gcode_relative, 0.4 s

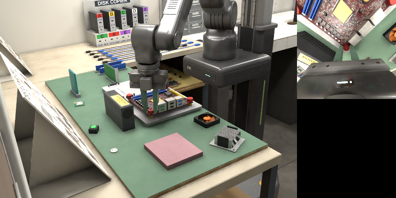R 546 229 62, 0 0 -100, -71 70 0, 22. Base. Camera 966 997 483, -43 -80 -41, -87 50 -6

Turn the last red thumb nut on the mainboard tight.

G91 G1 X0.4 Y-0.4 Z-0.9 A-0.1 B0.1 C13.5 S22.3
